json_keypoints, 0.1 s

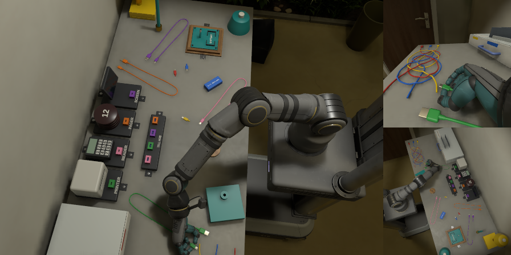R 400 397 -1, -63 31 -71, 45 89 0, 6, tips 15 26 91, 15 53 92, 5 36 62. Base. Camera 436 509 1047, 2 -44 -90, -99 -12 4
{"arm": {"points": [475.6, 359.6, 84.6, 394.1, 385.8, -0.5, 405.8, 408.9, -0.5], "thumb": [14.6, 26.1, 90.6], "index": [15.1, 52.8, 91.6], "middle": [5.2, 36.3, 62.2]}, "base": [0.0, 0.0, 0.000]}

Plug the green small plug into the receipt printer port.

{"arm": {"points": [475.8, 359.4, 83.2, 395.3, 387.6, -1.8, 404.8, 406.6, -1.9], "thumb": [14.6, 31.1, 90.6], "index": [15.1, 47.8, 91.6], "middle": [5.2, 36.4, 62.9]}}
